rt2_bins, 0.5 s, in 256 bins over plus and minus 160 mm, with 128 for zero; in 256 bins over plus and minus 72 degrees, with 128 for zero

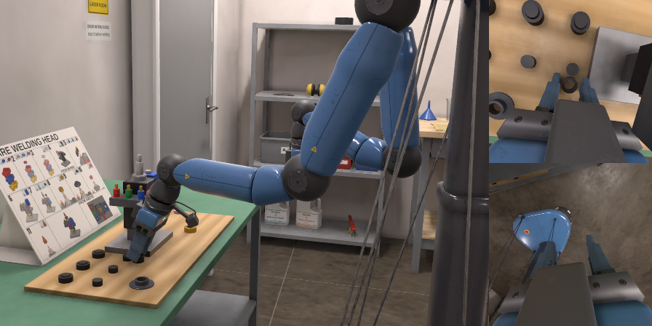R 293 -325 969, 0 0 -100, 0 -100 0, 53. L 613 111 896, 40 0 -92, 0 -100 0, 36. Base. Camera 71 1314 1395, 23 -95 -21, -97 -24 3

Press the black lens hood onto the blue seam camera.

0 128 128 128 128 128 128 110 127 128 124 128 128 128 255 128 128 128
